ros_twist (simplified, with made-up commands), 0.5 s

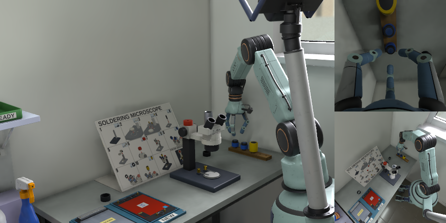R 285 -468 96, 0 1 -100, 87 50 0, 44, tips 0 -30 147, 26 15 147, -26 15 147. Base. Camera -146 1405 673, 37 -90 -24, -93 -37 -4

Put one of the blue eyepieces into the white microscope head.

twist: {linear: {x: -0.001, y: 0.000, z: -0.006}, angular: {x: 0.00, y: 0.00, z: 0.00}}
gripper: {position: 0.044}
thumb: {thumb_x: 0.000, thumb_y: 0.000, thumb_z: 0.000}
index: {index_x: 0.000, index_y: 0.000, index_z: 0.000}
middle: {middle_x: 0.000, middle_y: 0.000, middle_z: 0.000}
cmd_vel: {linear: {x: 0.000, y: 0.000}, angular: {z: 0.000}}
